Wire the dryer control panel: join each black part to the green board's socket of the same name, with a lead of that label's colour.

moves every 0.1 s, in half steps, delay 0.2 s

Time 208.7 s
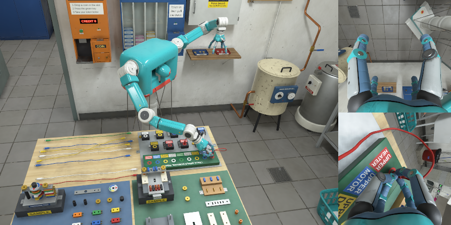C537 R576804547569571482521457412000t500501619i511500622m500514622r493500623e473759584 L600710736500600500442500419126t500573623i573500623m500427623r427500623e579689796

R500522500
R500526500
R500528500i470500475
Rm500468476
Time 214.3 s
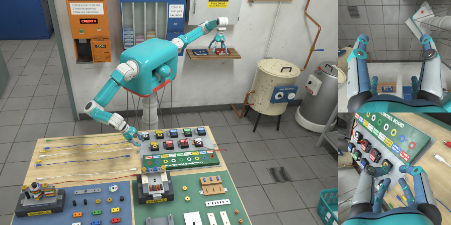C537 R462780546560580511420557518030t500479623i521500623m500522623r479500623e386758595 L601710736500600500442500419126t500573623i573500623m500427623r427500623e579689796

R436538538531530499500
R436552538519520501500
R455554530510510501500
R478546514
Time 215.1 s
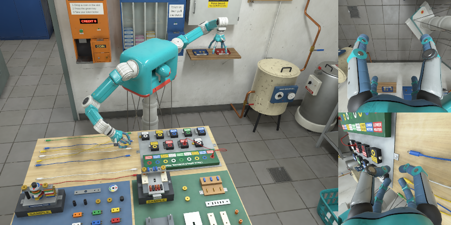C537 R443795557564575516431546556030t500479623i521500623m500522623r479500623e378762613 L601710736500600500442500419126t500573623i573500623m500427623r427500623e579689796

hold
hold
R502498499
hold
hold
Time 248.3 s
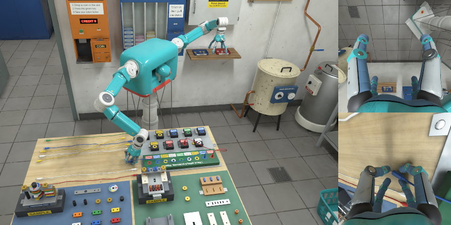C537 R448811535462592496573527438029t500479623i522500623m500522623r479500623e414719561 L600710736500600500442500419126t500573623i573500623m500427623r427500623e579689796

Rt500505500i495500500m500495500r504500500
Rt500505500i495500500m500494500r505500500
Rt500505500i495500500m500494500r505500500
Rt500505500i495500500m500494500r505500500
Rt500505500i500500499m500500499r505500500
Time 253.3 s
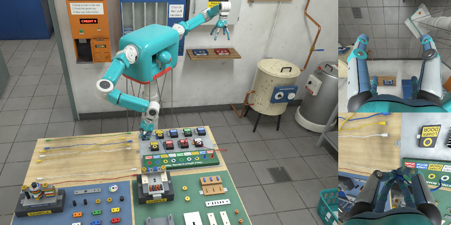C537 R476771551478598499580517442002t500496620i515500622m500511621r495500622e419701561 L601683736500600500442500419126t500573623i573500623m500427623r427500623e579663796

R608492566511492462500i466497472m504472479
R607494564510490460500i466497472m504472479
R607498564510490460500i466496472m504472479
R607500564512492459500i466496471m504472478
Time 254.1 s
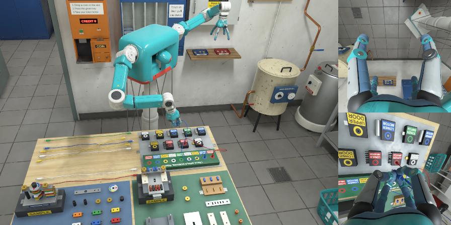C537 R525770580534593516585477453002t500496620i514500622m500511621r495500622e437721566 L600682736500600500442500419126t500573623i573500623m500427623r427500623e579663796

R606526562508492466500t500526477i459497458m504464467r537500458
R603542562509494467500t500527475i458497455m503463464r537500455
R597558558508494470500i458497455m503463464
R575578545504496479500i458497455m503463464
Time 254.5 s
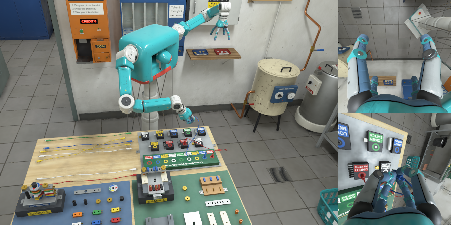C537 R550775594556579526579458456001t500496620i514500622m500511621r496500622e450733575 L600682736500600500442500419126t500573623i573500623m500427623r427500623e579662796

R554588532501498490500i459500459m500462460
R529580518500500496500t500526476
R509556509
R499530503t500525478i461500462m500463464r536500459
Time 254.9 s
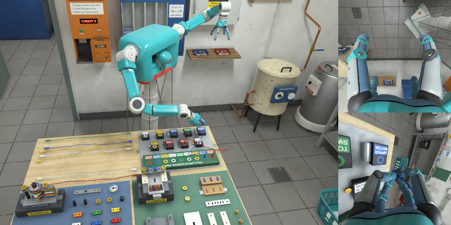C537 R566792603565570530575449457001t500496620i514500622m500511621r496500622e461741587 L601683736500600500442500419126t500573623i573500623m500427623r427500623e579662796

Rt500520484i466500472m500468473r532500469
Rt500519486i467500475m500470476r530500472
hold
Ri467500474
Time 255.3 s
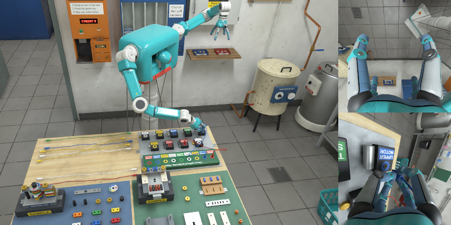C537 R567798604565570530574449457001t500496620i514500622m500511621r495500622e462743589 L600682736500600500442500419126t500573623i573500623m500427623r427500623e579662796

hold
hold
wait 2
R495500503495500507500
R492504507489500513500
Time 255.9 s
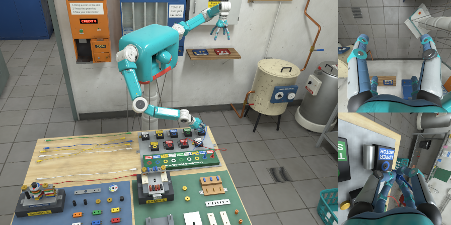C537 R567798604565570530574449456002t500496620i515500623m500511621r495500622e462743589 L601682736500600500442500419126t500573623i573500623m500427623r427500623e579663796

R493506508487500514500
R496506509488500511500
R497508504492500507500
R498510501e507496501
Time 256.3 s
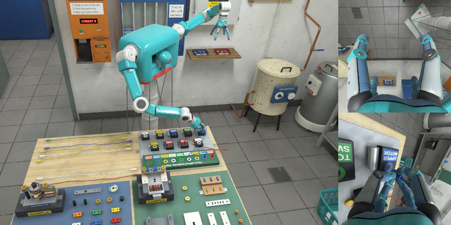C537 R565800605559577524578452460002t500496620i515500623m500511621r495500622e464742589 L601682736500600500442500419126t500573623i573500623m500427623r427500623e579663796

R498510501
R498508501
R498508501
R498508501
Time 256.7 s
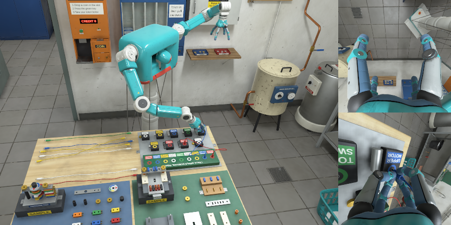C537 R565803605558579522579453461002t500496620i515500623m500511621r495500622e465741589 L600682736500600500442500419126t500573623i573500623m500427623r427500623e579662796

Rt500522482i463500469m500467471r533500466
Rt500525478i461500463m500464465r536500460
Rt500527475i459500458m500462460r538500455
hold
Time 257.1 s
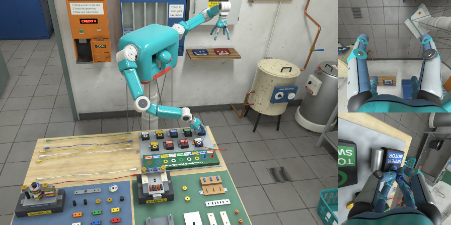C537 R565803605558578522579452461001t500496620i515500622m500511621r496500622e465741589 L600682736500600500442500419126t500573623i573500623m500427623r427500623e579662796

hold
R496510500i459500459
R496514500t500526476
R497516502
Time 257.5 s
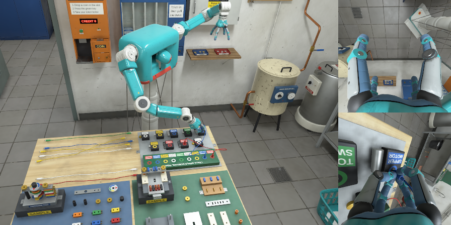C537 R565803605558578522579452461001t500496620i514500622m500511621r496500622e465741590 L600682736500600500442500419126t500573623i573500623m500427623r427500623e579662796

R497520502
R496522500
R494524501
R494522501
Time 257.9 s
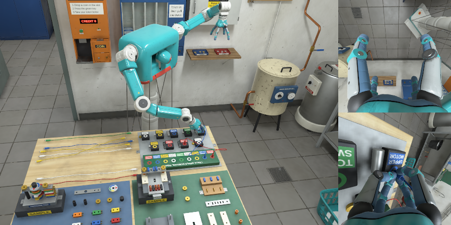C537 R566805605559578522579452461001t500496619i514500622m500511621r496500622e466742590 L600682736500600500442500419126t500573623i573500623m500427623r427500623e579662796

hold
hold
R494512501
R494504501
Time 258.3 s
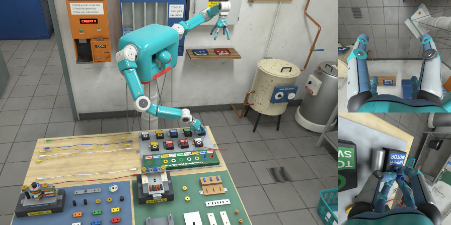C537 R566805605559578522578452461001t500496619i514500622m500511621r496500622e466742591 L600682736500600500442500419126t500573623i573500623m500427623r427500623e579662796

R494498501
R494494501
R494494501
hold
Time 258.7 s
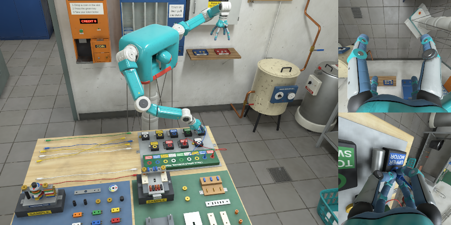C537 R566805605558579522579453461001t500496619i514500622m500511621r496500622e466742590 L601683736500600500442500419126t500573623i573500623m500427623r427500623e579662796

hold
Rt500515490i474500483m500476484r524500481
R494496501t500499500i499500500m500499500r501500500
Rt500498500i501500500m500501500r499500500
R494496501t500497499i502500499m500502499r498500499
R497494502t500498499i502500499m500502499r498500499
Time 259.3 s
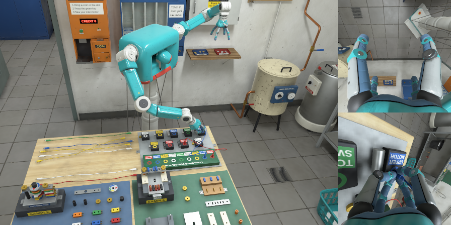C537 R565805605558579522579453461006t500494621i517500624m500513623r493500623e465742590 L601682736500600500442500419126t500573623i573500623m500427623r427500623e579662796

R496488500t500492500i507500499m500507499r489500499
R489468497t500489502i509500500m500510500r488500500
R478446494t500489503i506500501m500510501r489500501
R466418489i501500500m500503501r493500501
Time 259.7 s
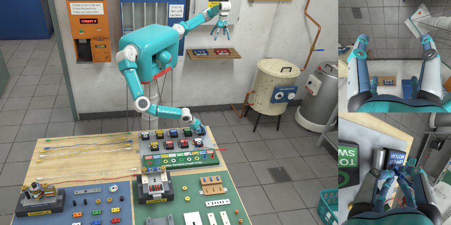C537 R564802605558579522579453461019t500486620i522500623m500519622r486500622e464741588 L601683736500600500442500419126t500573623i573500623m500427623r427500623e579662796

R458398487503502501500t500496502i497500501m500499501
R449398487511512503500i497500500
R439412488522526506500
R429434487530536508500t500499500r499500500
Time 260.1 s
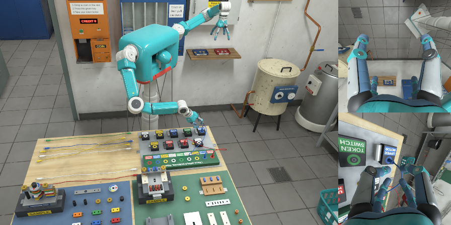C537 R555782602558579522578455456030t500479623i523500623m500523623r479500623e453737579 L601682736500600500442500419126t500573623i573500623m500427623r427500623e579662796

R423456486534540511500
R423470486536542512500e424498495
R426478486536544512500e424500499
R429486487535544510500
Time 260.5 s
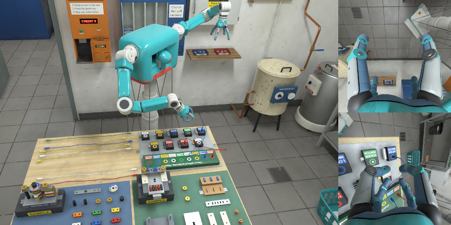C537 R539771599559577524563475426030t500478623i522500623m500522623r478500623e437736577 L600682736500600500442500419126t500573623i573500623m500427623r427500623e579662796

R431490488535544510500
R433490487536544512500
R433492487535544513500
R436492488534544511500
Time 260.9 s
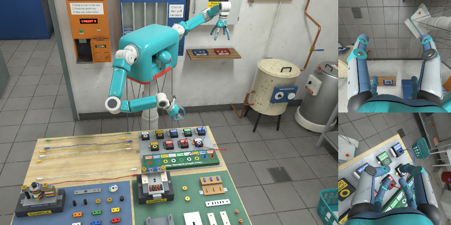C537 R524769596560576524534503406030t500478623i522500623m500522623r478500623e420737579 L600682736500600500442500419126t500573623i573500623m500427623r427500623e579663796

R439494488535544510500
R440494487536544512500
R439494486536544512500
R441496485535544510500
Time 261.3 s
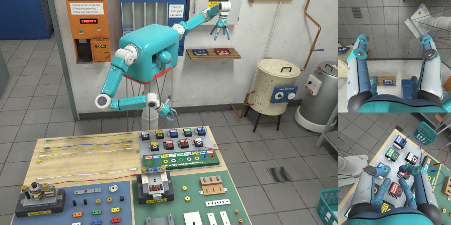C537 R510768593562575524500530405030t500478623i522500623m500522623r478500623e405736584 L600682736500600500442500419126t500573623i573500623m500427623r427500623e579663796

R441496485534544511500
R442496487534542511500
R442498487535542510500
R441498485536544512500
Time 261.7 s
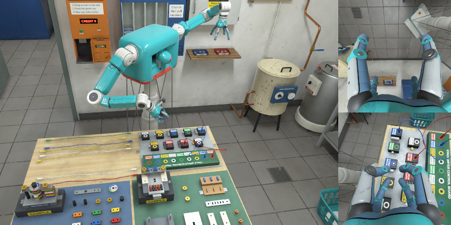C537 R497767589563574522466552422030t500478623i522500623m500522623r478500623e393734591 L600682736500600500442500419126t500573623i573500623m500427623r427500623e579663796

R440498483536544512500
R439498481534544511500
R439500481534544511500
R439502481536544512500
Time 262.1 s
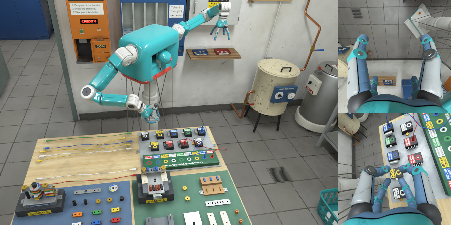C537 R484767586564574520440566455030t500478623i522500623m500522623r478500623e382731600 L600682736500600500442500419126t500573623i573500623m500427623r427500623e579663796

R438506480536544512500
R435508479534544511500
R433512478534544511500
R432518476535544510500
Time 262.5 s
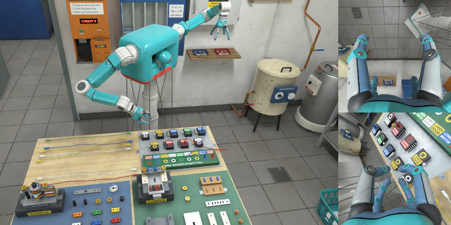C537 R470768581565574518425566497030t500478623i522500623m500522623r478500623e374727608 L600682736500600500442500419126t500573623i573500623m500427623r427500623e579663796

R430524477535542510500
R429534475535542513500
R432548476532540512500
R438570480523530508500
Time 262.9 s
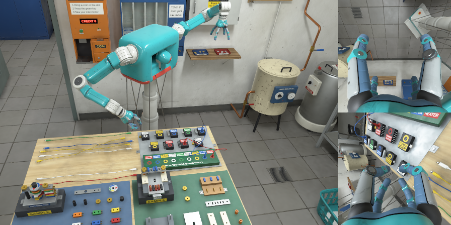C537 R455774576564575517426555539030t500478623i522500623m500522623r478500623e368724616 L600682736500600500442500419126t500573623i573500623m500427623r427500623e579663796

R447586484511516503500
R469576490
R489556497501500502500
R498530501
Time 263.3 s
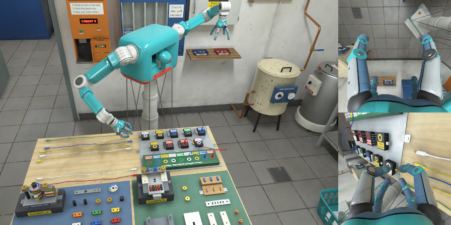C537 R443791572564575516431547555030t500478623i522500623m500522623r478500623e370729620 L600682736500600500442500419126t500573623i573500623m500427623r427500623e579663796

hold
hold
hold
R501514486
R502534471
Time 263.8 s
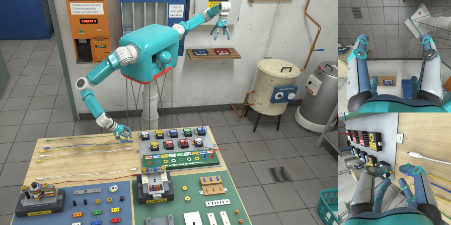C537 R443795572564575516431546555030t500478623i522500623m500522623r478500623e371730620 L600682736500600500442500419126t500573623i573500623m500427623r427500623e579662796

R504554466
R503564469
R503556480
R501540493500502500500
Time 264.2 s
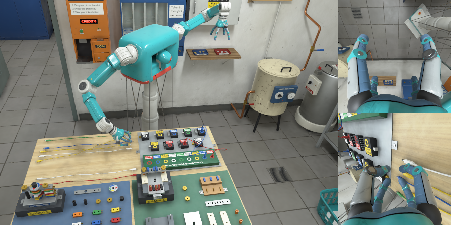C537 R444804566564575516431546555030t500478623i522500623m500522623r478500623e378736615 L600682736500600500442500419126t500573623i573500623m500427623r427500623e579663796

R499520498
R498508501
R498506501
Ri503500502m500504502
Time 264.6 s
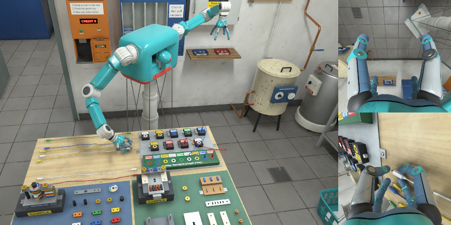C537 R444811564564575516431547556027t500478623i519500622m500519622r478500623e381739614 L600682736500600500442500419126t500573623i573500623m500427623r427500623e579662796

Ri504500502
Ri505500502m500505502
Ri506500502m500506502
Rt500505500i499500502m500499502r505500500
